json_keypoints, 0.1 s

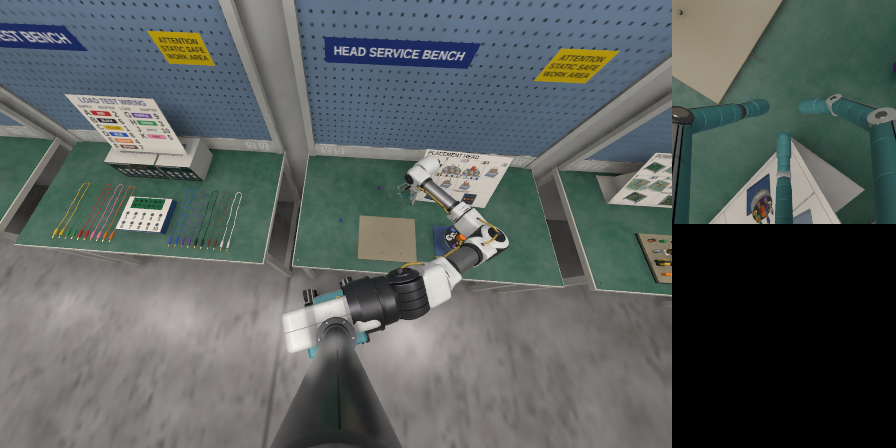R 466 -530 106, 1 1 -100, 97 -24 1, 34, tips 0 -23 199, 20 12 200, -20 11 199. Base. Camera 29 -28 1180, 35 -9 -93, -26 -96 -1
{"arm": {"points": [465.5, -531.3, 225.7, 440.5, -523.9, 105.5, 492.5, -536.8, 105.8], "thumb": [0.0, -23.4, 199.3], "index": [20.5, 11.7, 199.6], "middle": [-19.5, 11.2, 199.1]}, "base": [0.0, 0.0, 0.000]}

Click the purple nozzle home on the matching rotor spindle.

{"arm": {"points": [529.9, -494.9, 207.0, 504.9, -488.5, 86.8, 556.4, -501.5, 87.2], "index": [20.5, 11.6, 199.7], "middle": [-19.8, 11.2, 199.2]}, "base": [0.1, -0.1, 0.000]}
